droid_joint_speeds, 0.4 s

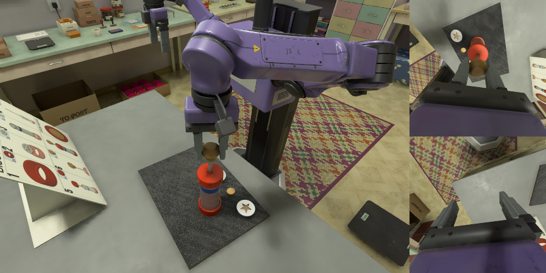R joints 154 39 60 104 99 118 -165, 394 -152 260, 0 0 -100, 0 100 0, 94. L joints 147 52 45 82 -17 -122 -59, 511 378 215, 1 1 -100, 87 -49 1, 38. Torso joints 585. Base. Camera 699 668 561, -39 -65 -66, -85 52 -1

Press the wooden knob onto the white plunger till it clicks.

[-0.01, -0.02, 0.00, -0.02, 0.00, 0.00, -0.01, 0.00, -0.04, 0.02, 0.00, 0.02, -0.07, 0.07, -0.04, 0.99, -0.001, 0.000, 0.000, 0.000]
